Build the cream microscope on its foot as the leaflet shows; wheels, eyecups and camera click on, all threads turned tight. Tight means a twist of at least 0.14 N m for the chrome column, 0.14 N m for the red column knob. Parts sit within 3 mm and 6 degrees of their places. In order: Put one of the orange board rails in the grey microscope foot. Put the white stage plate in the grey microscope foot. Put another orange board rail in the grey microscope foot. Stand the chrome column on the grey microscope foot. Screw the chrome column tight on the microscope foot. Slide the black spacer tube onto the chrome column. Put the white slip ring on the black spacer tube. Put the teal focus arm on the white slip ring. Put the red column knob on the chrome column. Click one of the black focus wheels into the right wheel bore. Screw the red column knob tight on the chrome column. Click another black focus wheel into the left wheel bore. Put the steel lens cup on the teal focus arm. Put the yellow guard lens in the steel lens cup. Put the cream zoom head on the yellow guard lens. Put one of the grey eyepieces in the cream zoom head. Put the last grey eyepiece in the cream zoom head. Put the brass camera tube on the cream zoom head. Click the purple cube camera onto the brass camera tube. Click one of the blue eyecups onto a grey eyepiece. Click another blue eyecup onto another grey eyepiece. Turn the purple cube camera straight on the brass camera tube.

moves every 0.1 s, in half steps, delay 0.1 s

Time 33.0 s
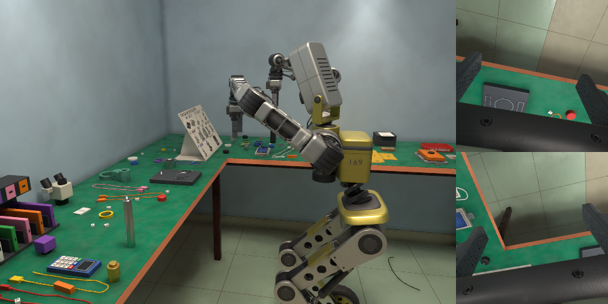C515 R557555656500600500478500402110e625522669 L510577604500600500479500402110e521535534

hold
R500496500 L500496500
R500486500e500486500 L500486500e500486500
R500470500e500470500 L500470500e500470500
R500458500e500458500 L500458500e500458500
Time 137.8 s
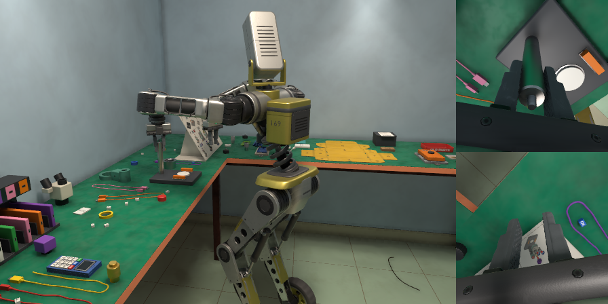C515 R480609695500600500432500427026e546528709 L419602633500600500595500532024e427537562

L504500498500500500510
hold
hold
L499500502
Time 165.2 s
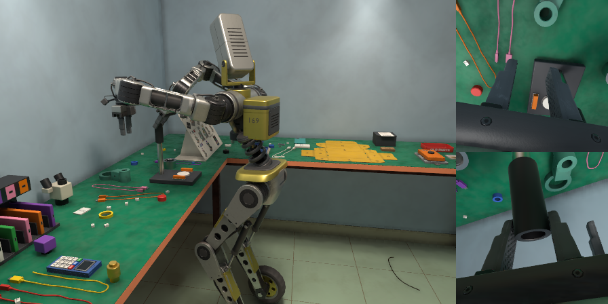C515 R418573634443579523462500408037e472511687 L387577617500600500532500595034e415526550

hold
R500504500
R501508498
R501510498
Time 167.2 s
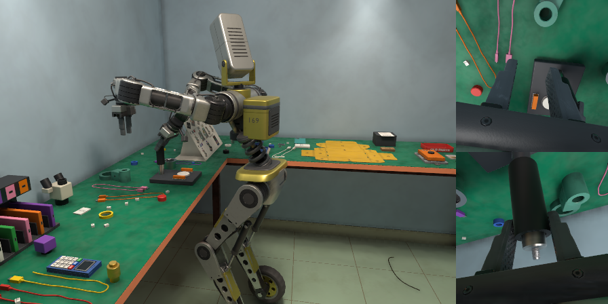C515 R418602634443578524462500408037e465527683 L387577617500600500532500595034e415526550

R501550498
R502538501
R500522500
R501510498
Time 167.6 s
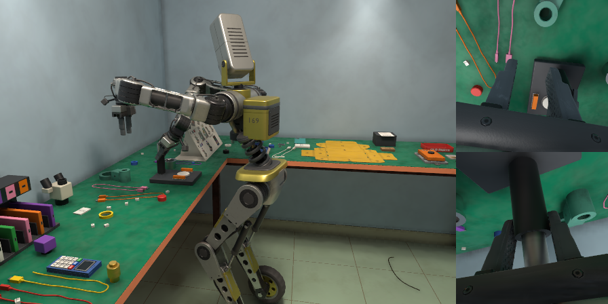C515 R418611634443578524462500408037e463532682 L387577617500600500532500595034e415526550

hold
hold
R500502500500500500513
hold
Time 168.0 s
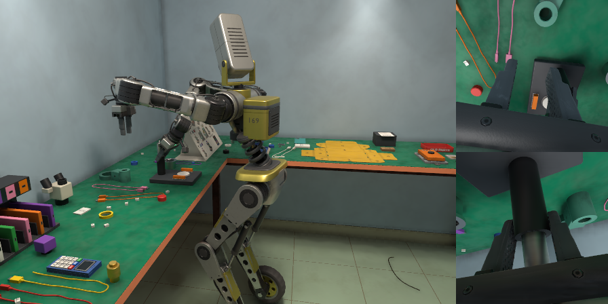C515 R418612634443578524462500408042e463532681 L387577617500600500532500595034e415526550

hold
hold
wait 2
R500488500
R500466500
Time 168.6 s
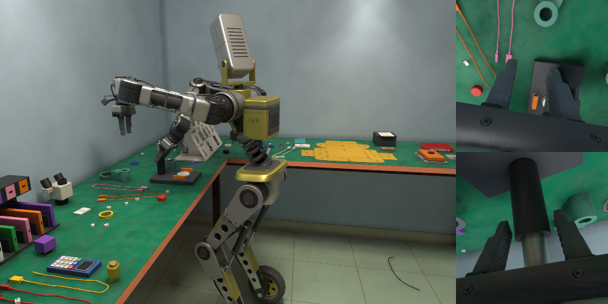C515 R418611634443578524462500408050e463532682 L387577617500600500532500595034e415526550

R500436500e512458511
R502408501e519442515
R502404501e520446514
R500418500e518456513
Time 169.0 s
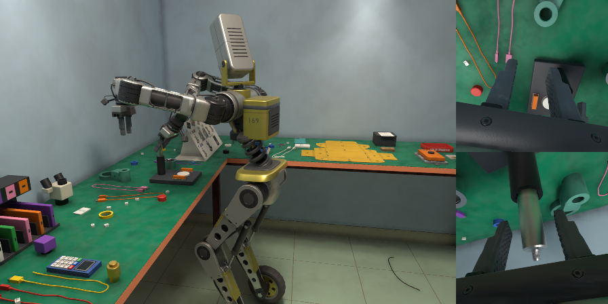C515 R418594634443578524462500408050e467522685 L387577617500600500532500595034e415526550

R500446500e512472507
R498476499e506486501
hold
hold
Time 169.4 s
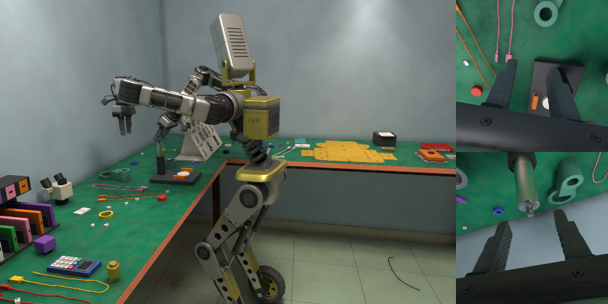C515 R418587634443579524462500408050e468518685 L387577617500600500532500595034e415526550

R500500500
R501480503500500500540
R503442506498500499540
R516428528499502497540
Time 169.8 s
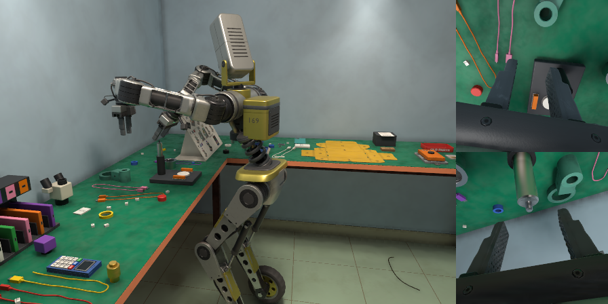C515 R418581635443579523462500408089e470515687 L387577617500600500532500595034e415526550

R536440565499502497521
R552464595498504496500e559472594
R561482607496504495500e570484603
R563494608497504494500e577498602
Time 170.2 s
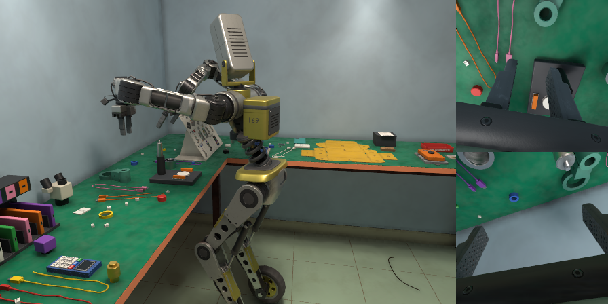C515 R428572652445581523460499408110e482510705 L387577617500600500532500595034e415526550

R562500609497504494500e586508598
R562502609499504495500e597514595
R563502610499504495500e608522588
R564504609499504495500e618530580
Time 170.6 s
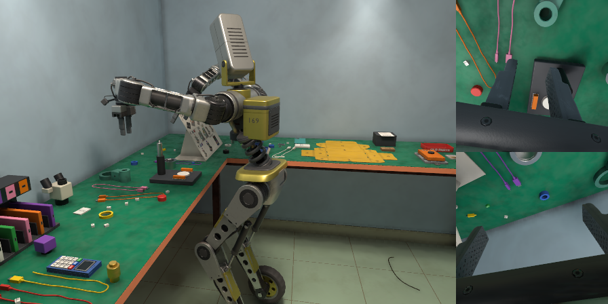C515 R441572675449583523458499409110e502513726 L387577617500600500532500595034e415526550

R563502608497504494500e627538569
R562502609497504494500e634548556
R562502609499504495500e637556542
R564502609500504493500
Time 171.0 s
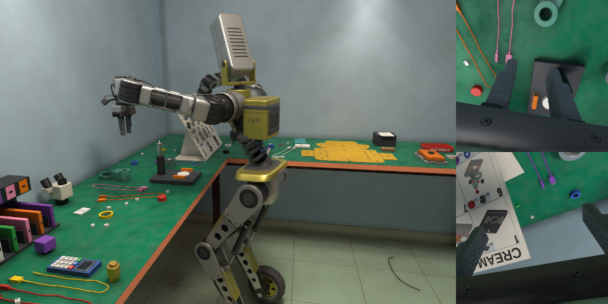C515 R455572699453585522456498410110e531523738 L387577617500600500532500595034e415526550

R563502608500504493500
R562504609499504495500
R562508609499504495500
R563516608497504494500
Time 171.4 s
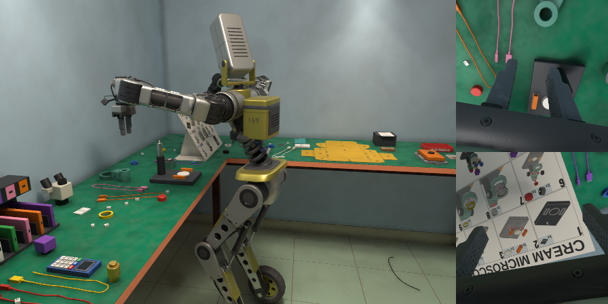C515 R468573722457588521454499411110e557538738 L387577617500600500532500595034e415526550

R559526606497504494500
R558538603499504495500
R556550599500504493500e552548470
R553562593500504493500e543540474
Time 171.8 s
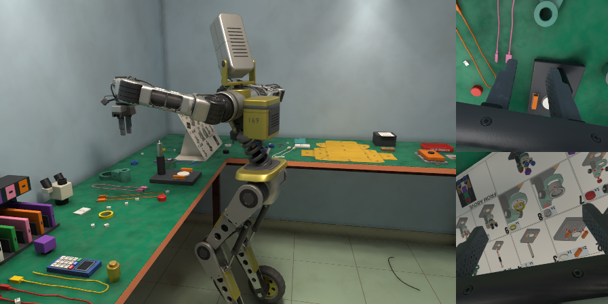C515 R481581744461590520451499413110e572549732 L387577617500600500532500595034e415526550

R548572585499502495500
R548582581499502495500
R546586577499504495500
R544588576499504495500
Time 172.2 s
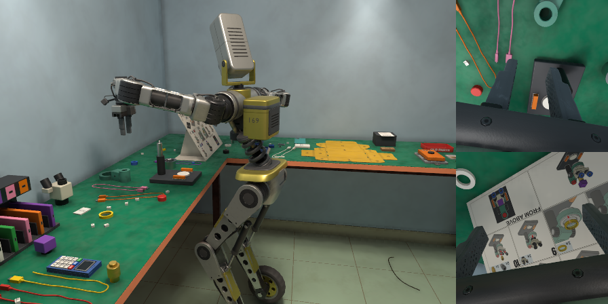C515 R491598762465592519450499414110e578554728 L387577617500600500532500595034e415526550

R544588576499504495500
R544586576499504495500
R543584573499504495500
R536572562
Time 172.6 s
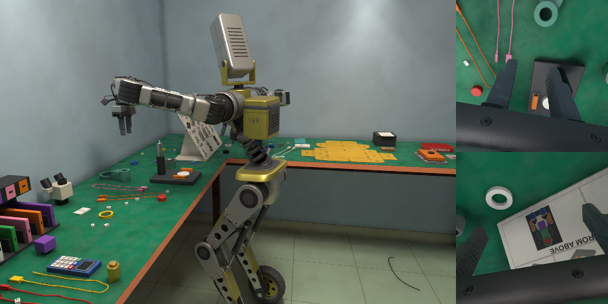C515 R501617778470594518447500415110e576552729 L387577617500600500532500595034e415526550

R526552547499502497500
R515530527
R506512510
R502502501
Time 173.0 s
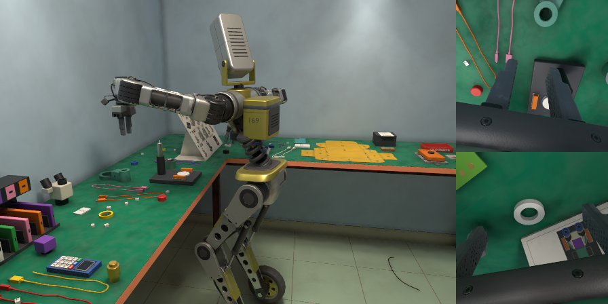C515 R504625785471594518447500415110e573550731 L387577617500600500532500595034e415526550

hold
hold
hold
R485512514500500500460
R471526527500500500460
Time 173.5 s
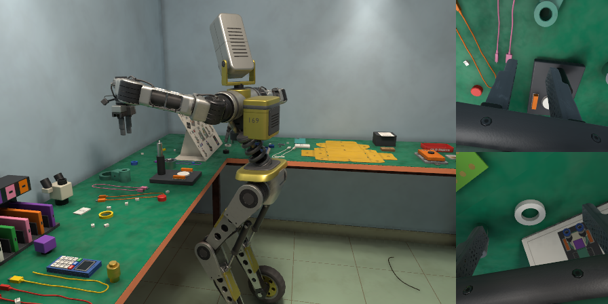C515 R503626786471594518447500415105e571549732 L387577617500600500532500595034e415526550

R472534525500500500460
R485534514500500500486
R495528504
R499520502
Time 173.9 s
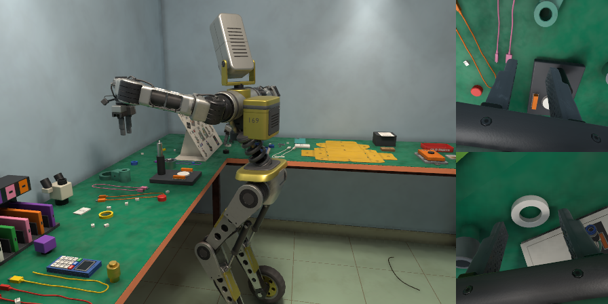C515 R499633789471594518447500415060e562547737 L387577617500600500532500595034e415526550

R500510500
R500502500
hold
R500498500500502500460
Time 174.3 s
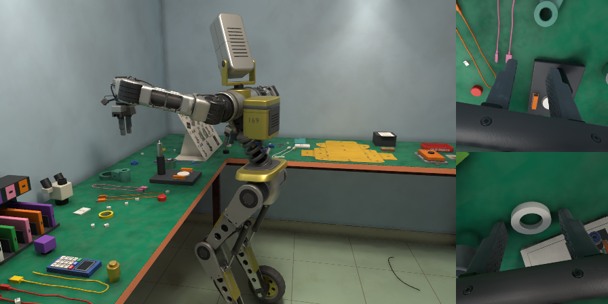C515 R499634790471594518447500415060e561547737 L387577617500600500532500595034e415526550

R500500500500502500460
R500500500500500500460
R500500500500498500490
R500500500500500500490
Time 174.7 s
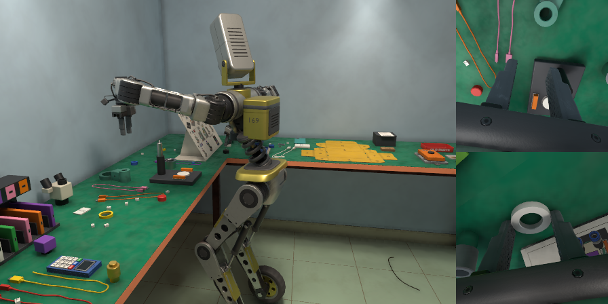C515 R499634789471594518446500416042e562547737 L387577617500600500532500595034e415526550

R500500500500500500490
hold
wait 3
R495460493 L495474513
R490418485 L488446528
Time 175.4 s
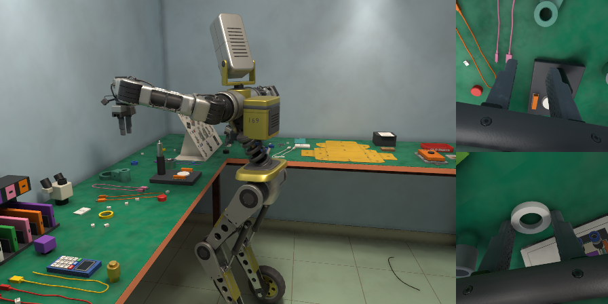C515 R499631789471594518446500416042e563547736 L386576618500600500532500595034e415525551

R483392474500498500500 L485426538
R475386463 L481422540
R470382455500498500500 L483432534
R471382453500496500500 L490452525e506476538
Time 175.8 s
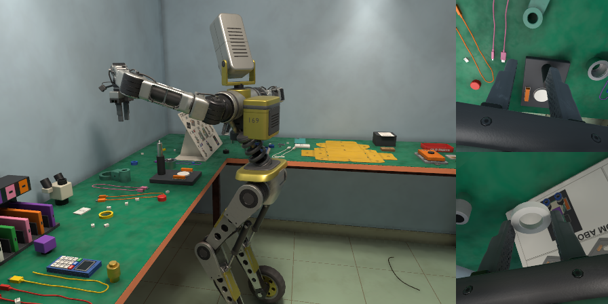C515 R494607782471594518447500415042e571549733 L383560626500600500532500595034e415519562

R469384450 L495474513e506482522
R465390445498496499500
R458400432498496499500
R452414419500496500500
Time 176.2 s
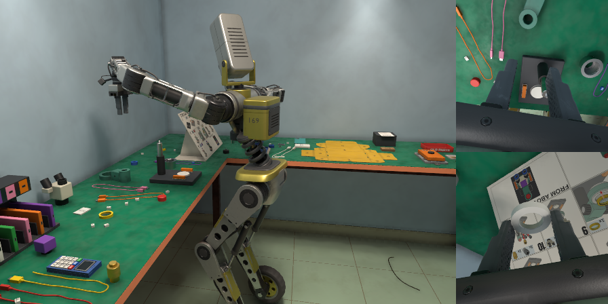C515 R487583770470594517450500414042e569547734 L382557627500600500532500595034e416517565

R446434409500496500500
R441452399498496499500
R437472392498496499500
R437488390500496500500
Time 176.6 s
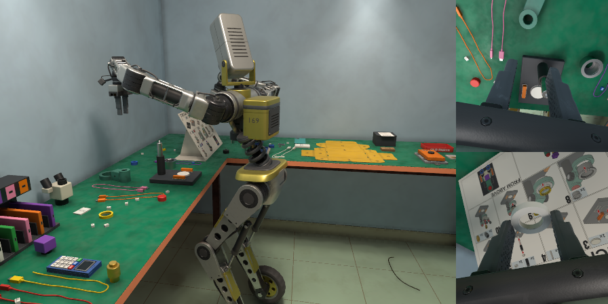C515 R475572748470594517452501412042e560541737 L382557627500600500532500595034e416517565

R438498388499496502500
R436500387
R436502387497496501500
R436502387e403456504
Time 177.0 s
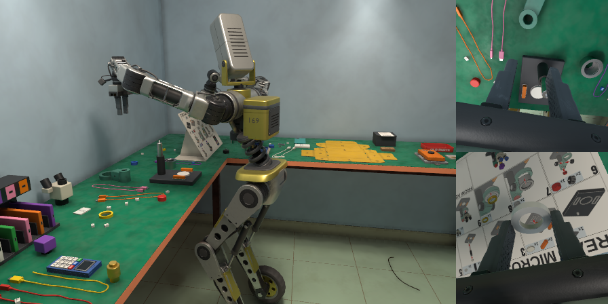C515 R461572724470594516454500411042e544534740 L382557627500600500532500595034e416517565

R438500388500496500500e395452495
R438500388e389454484
R438500388499498502500e386460473
R436500387499496502500e383464462
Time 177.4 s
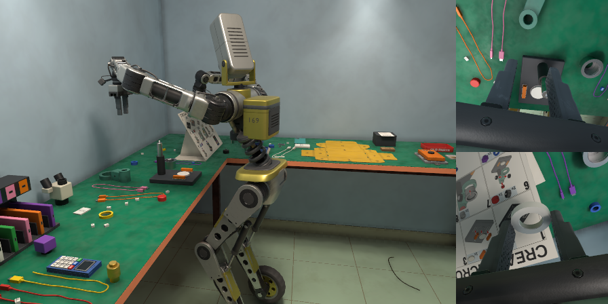C515 R448572700469594516456501410042e520524737 L382557627500600500532500595034e415517565

R436498387e383468451
R438500388498496499500e387474439
R438500388e395478430
R436500387499496502500e401484420
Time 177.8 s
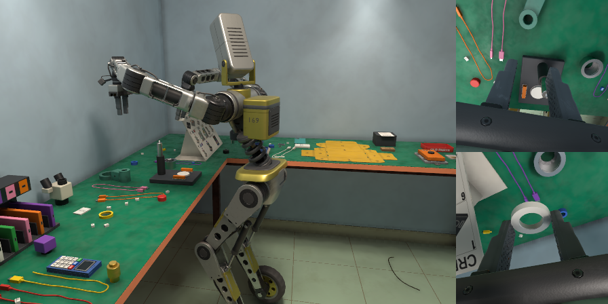C515 R434572676470594515458501409042e495518724 L382557627500600500532500595034e415517565

R436500387e409488413
R438500388499496502500e417494408
R438502388499496502500e424500400
R438510391499496502500e433508399
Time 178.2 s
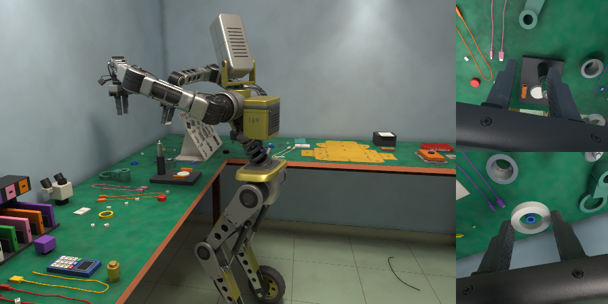C515 R421572651469594514460500409042e477516704 L382556627500600500532500595034e415517565

R448528410e448518414
R462546434e461528436
R478556466499498502500e476528465
R492552491
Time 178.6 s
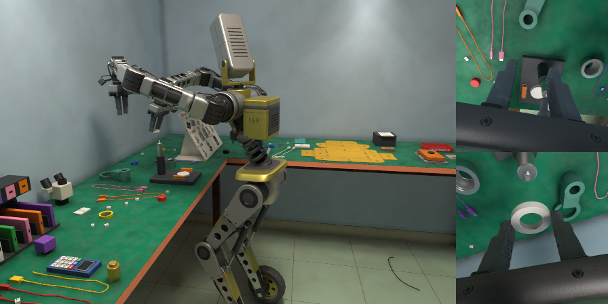C515 R412581636468594513461500408042e468521689 L382557627500600500532500595034e415517565

R499532502500498500500
hold
hold
hold
R522508494
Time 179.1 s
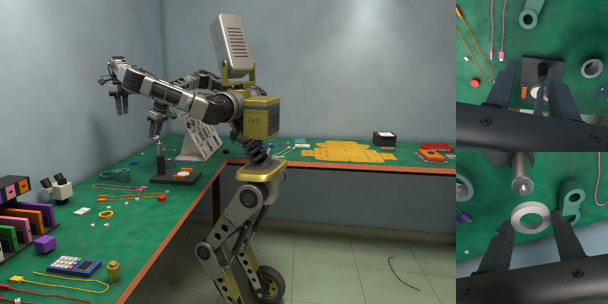C515 R412585636468594513462500408042e468523689 L382557627500600500532500595034e416517565

R538518487
R532522488
R515522495
R503516499
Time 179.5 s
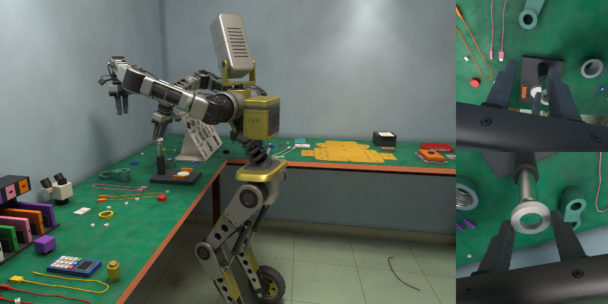C515 R418588634468594513462500408042e467524690 L382557627500600500532500595034e416517565

R500506500
hold
hold
R500502500
R500506500
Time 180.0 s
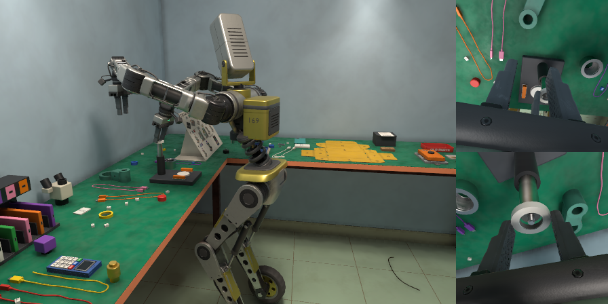C515 R418590634468594513462500408042e467524690 L382557627500600500532500595034e416517565

R500508500
R500510500
hold
hold
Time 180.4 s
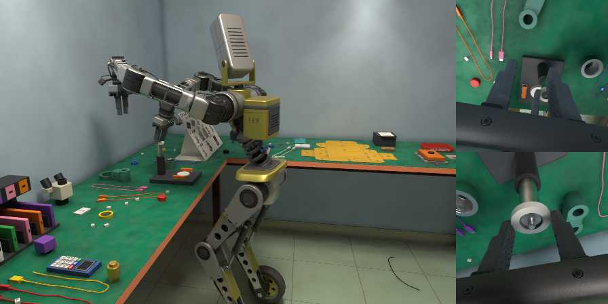C515 R418592634468594513462500408042e467525690 L382557627500600500532500595034e416517565

R500500500
hold
R500504500
R500518500
R500536500
R500544500
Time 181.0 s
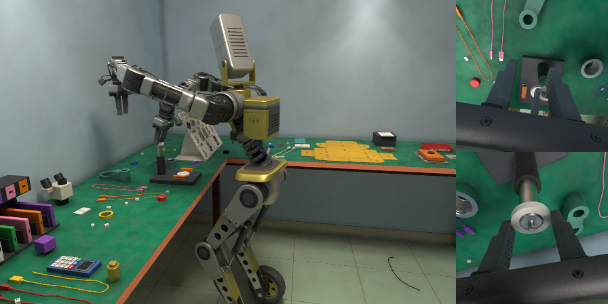C515 R418594634468594513462500408042e466527690 L382557627500600500532500595034e416517565

R500542500
R500540500e494516494
R500536500e496512495
R500526500
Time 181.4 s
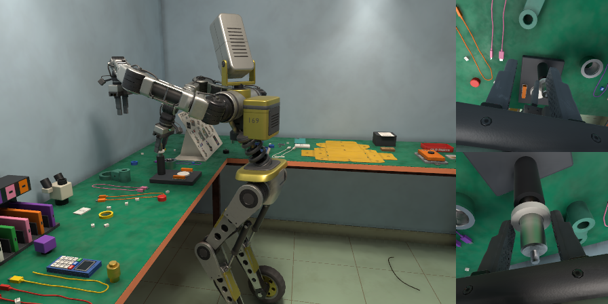C515 R418603634468594513462500408042e465531689 L382557627500600500532500595034e415517565

R500516500
hold
hold
hold
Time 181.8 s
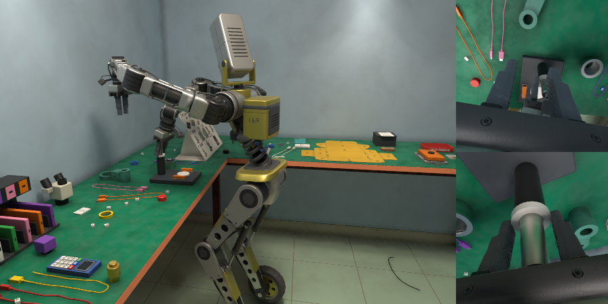C515 R418606634468594513462500408042e465532689 L382557627500600500532500595034e415517565

R500504500500500500513
hold
R500502500
hold
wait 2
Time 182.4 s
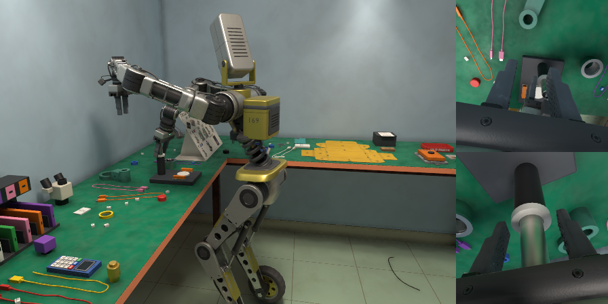C515 R418606634468594513462500408055e465532689 L382557627500600500532500595034e415517565

R500488500
R500470500
R500444500
R500416500
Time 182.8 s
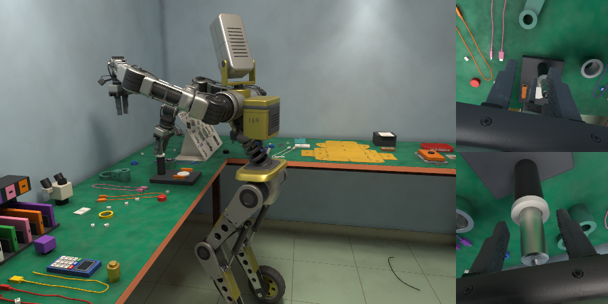C515 R418600634468594513462500408055e466529689 L382557627500600500532500595034e415517565

R500410500e514452504
R500424500
R499450502
R499478502
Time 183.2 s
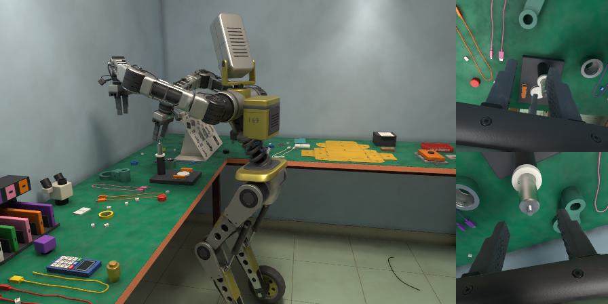C515 R418584634468594513462500408055e468521690 L382557627500600500532500595034e415517565

hold
hold
L488522497500480500540
L478546494500458500540
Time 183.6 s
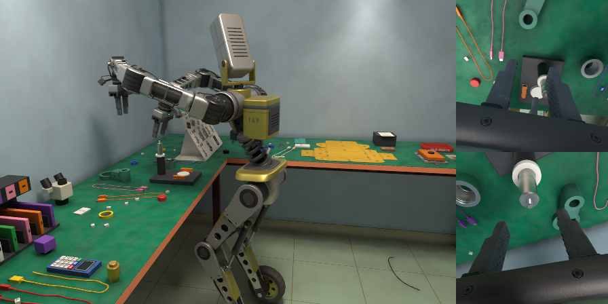C515 R418583634468594513462500408055e468521690 L381558627500600500527500596043e415517565

L468566491500442500540
L464574491500434500536
L462578490500430500500e492528502
L462578490500430500500e493526505
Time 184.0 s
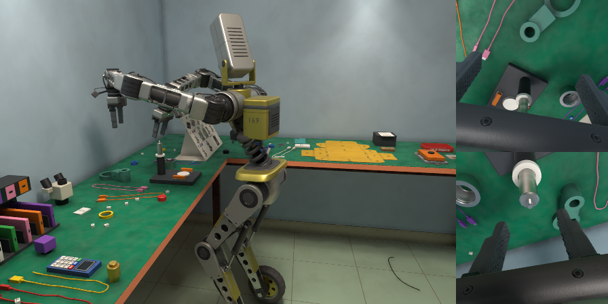C515 R418583634468594513462500408055e468521690 L374574625500600500480500598109e413524565

L464576491500430500500e492530507
L464576491500430500500e491532511
L464576491500430500500
L464572491499434502500
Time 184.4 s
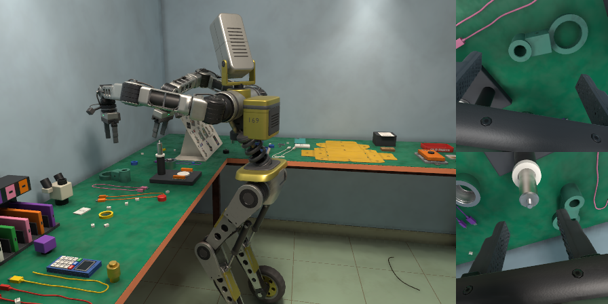C515 R418583634468594513462500408055e468521690 L366590623501600500433500575109e411531567

L472556493499448502500
L481538496500464500500
L490518497502482501500
hold
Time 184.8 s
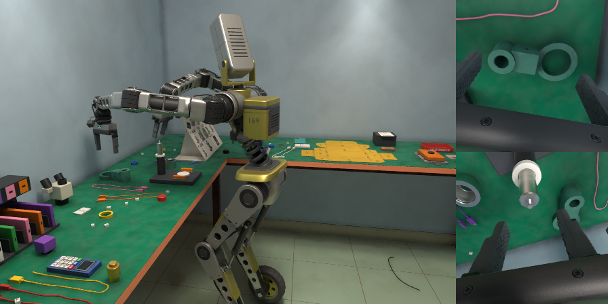C515 R418583634468594513462500408055e468521690 L361599622500600500415500553109e410536569

L500500500
hold
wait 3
L502498501
hold
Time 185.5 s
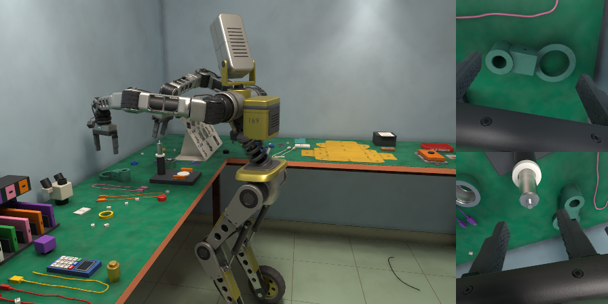C515 R418583634468594513462500408055e468521690 L361599622500600500415500553109e410536569

hold
hold
L501508503498482499460
L505516507498462499460
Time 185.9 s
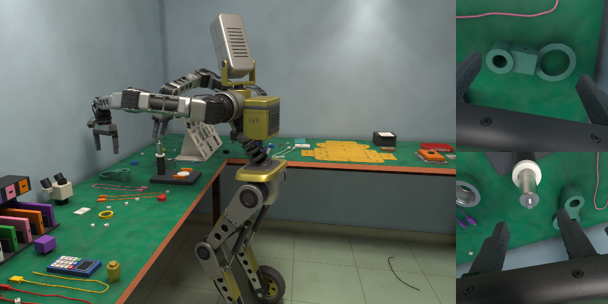C515 R418583634468594513462500408055e468521690 L361599622500600500413500549098e410536570

L507524511500448500462e500502507
L507526511500440500500e500504507
L508526514500434500500e501504510
L508528514500434500500
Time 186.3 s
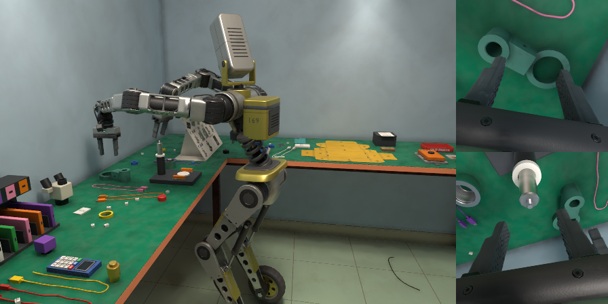C515 R418583634468594513462500408055e468521690 L363605625500600500400500507060e410537572

L508526514500434500500
L508526514500434500500
L508528514500434500500
L508528514500434500500
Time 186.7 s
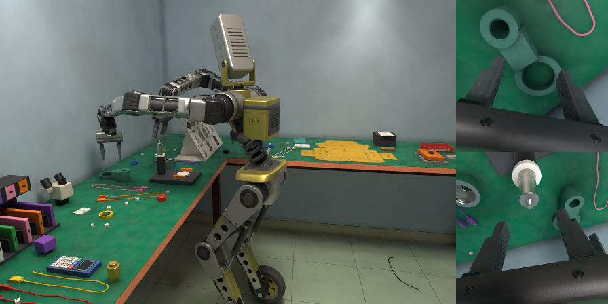C515 R418583634468594513462500408055e468521690 L365611628500600500409500460060e410540574

L507526511500432500500e501506510
L507528511500434500500e502502513
L507528511500438500500
L507528508500446500500
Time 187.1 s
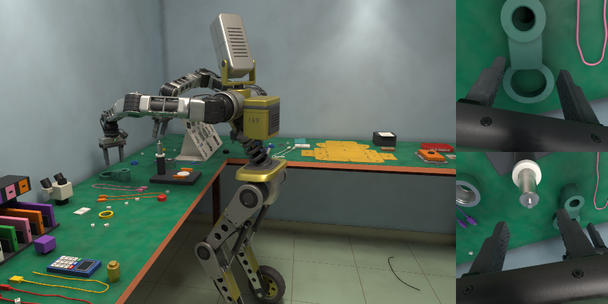C515 R418583634468594513462500408055e468521690 L367617630500600500438500422060e410541577

L504538505500466500500
L501548505
L502554504
L501552503
